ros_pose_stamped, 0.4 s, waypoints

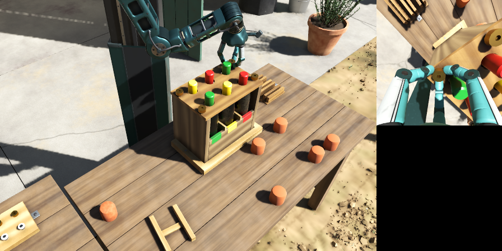R -50 389 291, 0 0 -100, 94 -35 0, 23, tips 0 -21 151, 16 9 151, -17 10 152. Base. Camera 1038 324 1037, -69 -7 -72, -10 100 0
pose: {position: {x: -0.0502, y: 0.3890, z: 0.2915}, orientation: {x: 0.822, y: 0.569, z: 0.001, w: 0.001}}
gripper: {position: 0.0230}
thumb: {thumb_x: 0.0000, thumb_y: -0.0209, thumb_z: 0.1515}
index: {index_x: 0.0160, index_y: 0.0093, index_z: 0.1511}
middle: {middle_x: -0.0173, middle_y: 0.0100, middle_z: 0.1516}
base: {forward: 0.0000, left: 0.0000, turn_left: 0.000}

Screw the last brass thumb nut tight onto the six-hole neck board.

pose: {position: {x: -0.0511, y: 0.3887, z: 0.2925}, orientation: {x: 0.919, y: 0.395, z: 0.001, w: -0.001}}
gripper: {position: 0.0242}
thumb: {thumb_x: 0.0000, thumb_y: -0.0222, thumb_z: 0.1514}
index: {index_x: 0.0171, index_y: 0.0093, index_z: 0.1512}
middle: {middle_x: -0.0182, middle_y: 0.0104, middle_z: 0.1516}
base: {forward: -0.0003, left: 0.0000, turn_left: 0.000}
